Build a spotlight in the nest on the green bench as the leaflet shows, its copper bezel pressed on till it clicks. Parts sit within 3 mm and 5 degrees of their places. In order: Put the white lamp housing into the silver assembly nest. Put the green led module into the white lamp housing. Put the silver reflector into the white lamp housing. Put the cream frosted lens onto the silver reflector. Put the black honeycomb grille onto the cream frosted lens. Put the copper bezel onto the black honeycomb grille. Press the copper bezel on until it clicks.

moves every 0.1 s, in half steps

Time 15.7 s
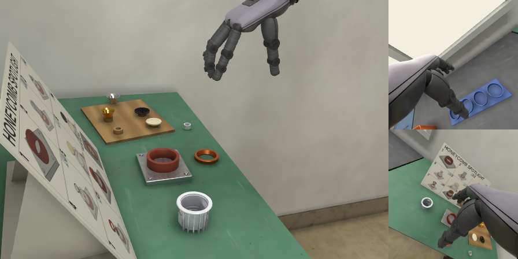C526 R525545407500600500405500468096t515488623i526605624m505606625r484606622l460602603e601485477 L528545201500600500595500532096t515512623i526395624m505394625r484394622l460398603e617520247

hold
B501496503
B503485512
B506470523
B509456534
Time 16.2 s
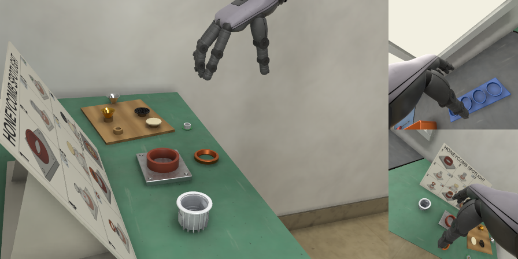C526 R519545408500600500407500464096t515488623i526605624m505606625r484606622l460602603e594485481 L530544203500600500593500536096t515512623i526395624m505394625r484394622l460398603e618520251

B512446542
B514441547
B515439549
B514443546
B512449541
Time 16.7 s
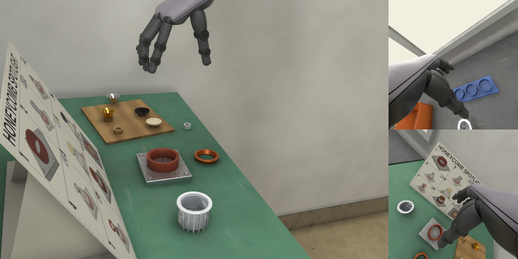C526 R493544415500600500414500449096t515488623i526605624m505606625r484606622l460602603e556485498 L538545214500600500586500551096t515512623i526395624m505394625r484394622l460398603e617520275

B509461531
B506474521
B502488510
hold
hold
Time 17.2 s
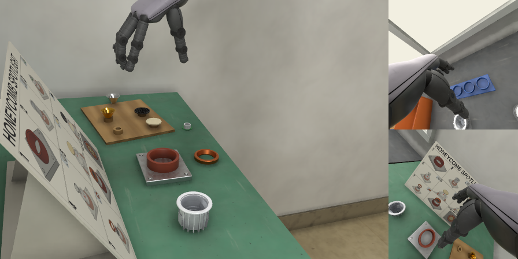C526 R485544415500600500417500445096t515488623i526605624m505606625r484606622l460602603e540484503 L540545217500600500583500555096t515512623i526395624m505394625r484394622l460398603e616520285

hold
hold
hold
hold
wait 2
Rr500499500
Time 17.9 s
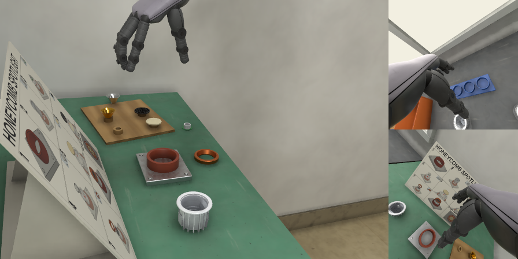C526 R485545415500600500416500445096t515488623i526605624m505606625r484606622l460602603e541485503 L541545217500600500584500555096t515512623i526395624m505394625r484394622l460398603e616520284

Rr502480500l502492504
Rr504448487l508464505
Rr505438457l512440485
Rr503459448l510447457
Rr501486463l505474455
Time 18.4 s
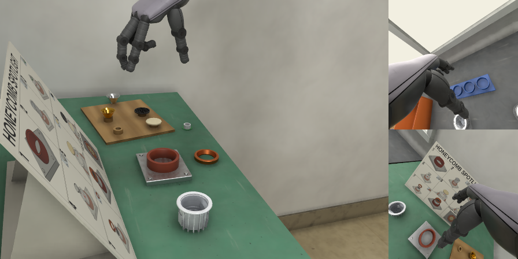C526 R485545415500600500416500445096t515488623i526605624m505606625r489541583l473541589e541485503 L541545217500600500584500555096t515512623i526395624m505394625r484394622l460398603e616520284

Rr500499484l500495474
Rr500500494l500501491
R500502500500498500500t500501501i500499501m500498500l500501496
R505512491500488500500t500505501i500495501m500495500
R513526480500474500500t500508501i499492501m500492500
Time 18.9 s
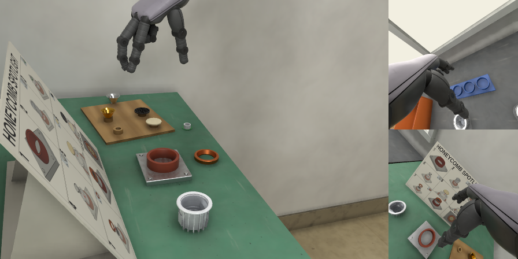C526 R485545415500600500418500442096t515490623i526602625m505604625r489540566l473538560e544489502 L540545217500600500584500555096t515512623i526395624m505394625r484394622l460398603e616520284

R524542462500470500500t500510501i499491500m500490500
R525552456500468500500i500495499m500489500
R533562444500468500500t500505500i500497498m500495500
R535572440500466500500t500505500i500501499m500495500
R539578434500466500500i500498500
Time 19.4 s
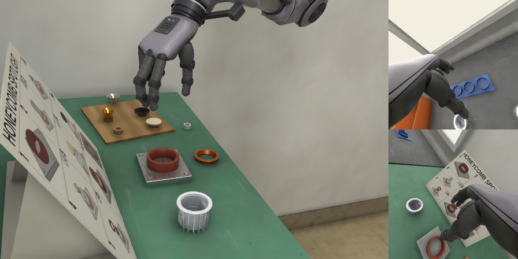C526 R493560403500600500438500422076t515501624i525592626m505592625r489540566l473538560e568524475 L541545217500600500584500555096t515512623i526395624m505394625r484394622l460398603e616520285

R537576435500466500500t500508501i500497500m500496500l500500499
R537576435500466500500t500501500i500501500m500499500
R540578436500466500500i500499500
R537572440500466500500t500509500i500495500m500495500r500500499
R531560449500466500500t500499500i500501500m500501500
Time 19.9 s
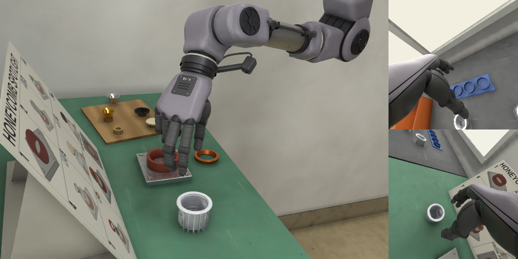C526 R503579386500600500464500407068t515506625i524589626m505588625r489540566l473538559e581534446 L541545217500600500584500555096t515512623i526395624m505394625r484394622l460398603e616520284

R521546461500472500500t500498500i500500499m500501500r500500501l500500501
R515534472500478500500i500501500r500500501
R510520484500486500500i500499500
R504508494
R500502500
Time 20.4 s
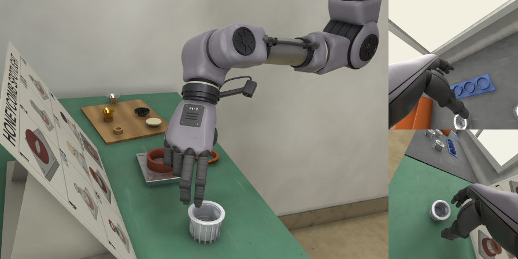C526 R506587380500600500480500402070t515504625i524590626m505589625r489540566l473538560e581536438 L541545217500600500584500555096t515512623i526395624m505394625r484394622l460398603e616520284

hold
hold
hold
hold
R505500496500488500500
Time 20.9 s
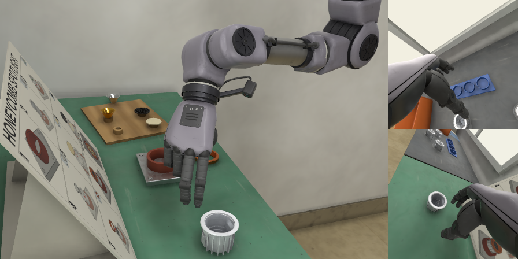C526 R506587380500600500480500402070t515504625i524590626m505589625r489540566l473538560e581536438 L541545217500600500584500555096t515512623i526395624m505394625r484394622l460398603e616520284

R506500490500474500500
R511500486500466500500
R515500481500466500500
R520498477500466500500
R521498474500468500500
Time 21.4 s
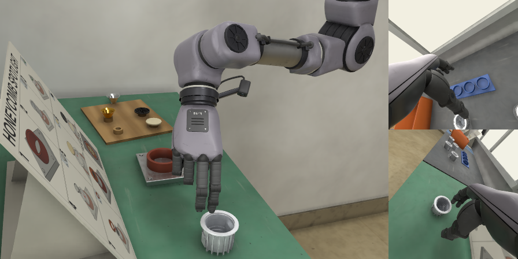C526 R510587376500600500507500400070t515504625i524589626m505589625r489540566l473538560e578537434 L541545217500600500584500555096t515512623i526395624m505394625r484394622l460398603e616520284

R519500475500468500500
R519500475500468500500
R518500478499466498500
R517500480501468497500
R511500486502474499500
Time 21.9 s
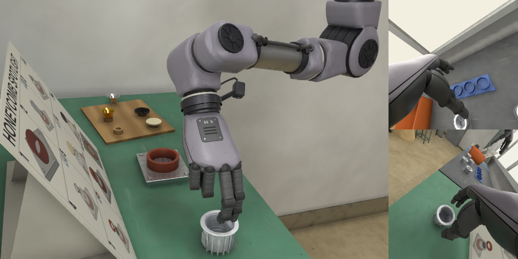C526 R515587370500600500535500406070t515504625i524589626m505589625r489540566l473538560e576537425 L541545217500600500584500555096t515512623i526395624m505394625r484394622l460398603e616520284

R508500489500480500500
hold
R502500499
hold
hold
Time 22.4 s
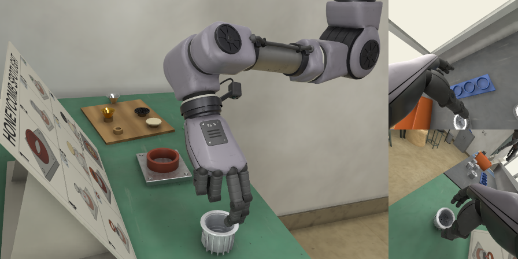C526 R516587369500600500543500410070t515504625i524589626m505589625r489540566l473538560e575537422 L541545217500600500584500555096t515512623i526395624m505394625r484394622l460398603e616520284

hold
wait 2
R501516497500498500500
R504530494
R504536494
R503532496
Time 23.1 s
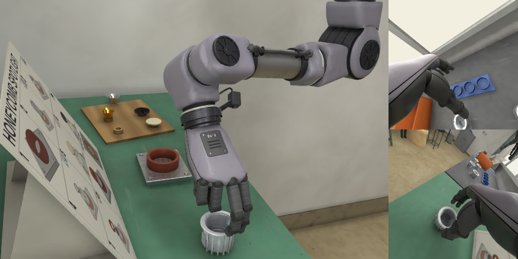C526 R516592368500600500544500410070t515504625i524589626m505589625r489540566l473538560e575537421 L541545217500600500584500555096t515512623i526395624m505394625r484394622l460398603e616520284

R500524500
R500514500
R500508500
hold
R500500500
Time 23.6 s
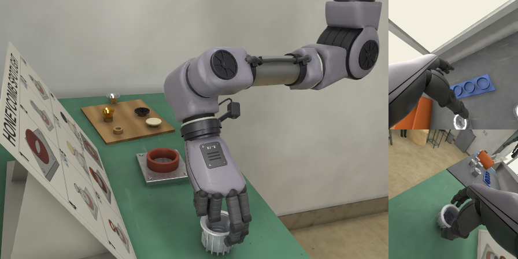C526 R516596368500600500544500410070t515504625i524589626m505589625r489540566l473538560e574537421 L541545217500600500584500555096t515512623i526395624m505394625r484394622l460398603e616520284

Ri500499500m500498500
Rt500504500i500496500m500495500
Rt500507500i499492500m500492500
Rt500510500i499490500m500495500
Rt500503500i500496500m500495500
Rt500499500i500500499m500499500
Rt500504500i500498500m500497500r500500499l500500499
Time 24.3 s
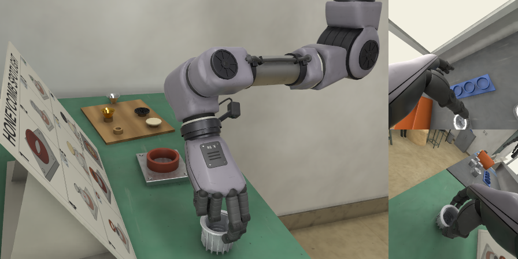C526 R516596368500600500544500410058t515509625i524582626m505582625r489540566l473538560e574537421 L541545217500600500584500555096t515512623i526395624m505394625r484394622l460398603e616520284

Rt501510499i500496500m500496499r500500497l500500497
hold
Rt500510499i500495499m500495499r500500497l500500497
Ri500494499m500494499r500500497l500500498
Rr500500497l500500498
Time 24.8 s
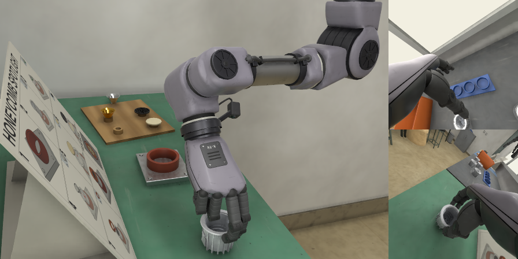C526 R516596368500600500544500410056t515510624i524581625m505582625r489540562l473538556e574537421 L541545217500600500584500555096t515512623i526395624m505394625r484394622l460398603e616520284

Rr500500497l500500498
hold
R500498500t501510500r500501497l500501498
hold
R500496500
